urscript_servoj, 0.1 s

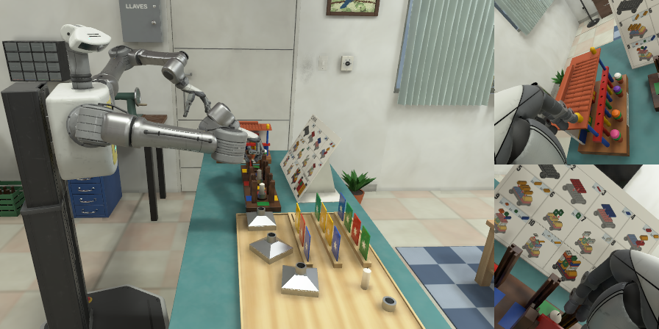R joints 75 32 -76 110 38 -100 105, 659 -10 139, 10 -4 -99, 96 -27 11, 19, tips 16 33 134, 26 68 136, 7 68 135, -11 43 71. L joints 92 96 -77 125 -104 73 -111, 512 334 265, 0 0 -100, -97 -26 0, 104, tips 9 10 133, 25 -112 135, 6 -113 135, -11 -113 131. Torso joints 696. Base. Camera 153 -1310 649, 33 87 -36, 94 -34 1
servoj([1.3135, 0.5556, -1.3307, 1.9180, 0.6552, -1.7503, 1.8312]) # right
rq_move(207) # right
set_thumb([0.016, 0.033, 0.134]) # right
set_index([0.026, 0.068, 0.136]) # right
set_middle([0.007, 0.068, 0.135]) # right
set_ring([-0.011, 0.043, 0.071]) # right
servoj([1.6014, 1.6692, -1.3475, 2.1816, -1.8158, 1.2810, -1.9408]) # left
rq_move(0) # left
set_thumb([0.009, 0.010, 0.133]) # left
set_index([0.025, -0.112, 0.135]) # left
set_middle([0.006, -0.113, 0.135]) # left
set_ring([-0.011, -0.113, 0.131]) # left
set_torso([0.696])
set_base([0.000, 0.000, 0.0000])

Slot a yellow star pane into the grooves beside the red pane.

servoj([1.3120, 0.6616, -1.3053, 1.9730, 0.6823, -1.7221, 1.7898]) # right
set_thumb([0.015, 0.033, 0.134]) # right
set_index([0.026, 0.069, 0.136]) # right
set_ring([-0.011, 0.044, 0.070]) # right
servoj([1.6034, 1.6669, -1.3467, 2.1810, -1.8149, 1.2843, -1.9400]) # left
set_base([0.000, 0.000, 0.0001])
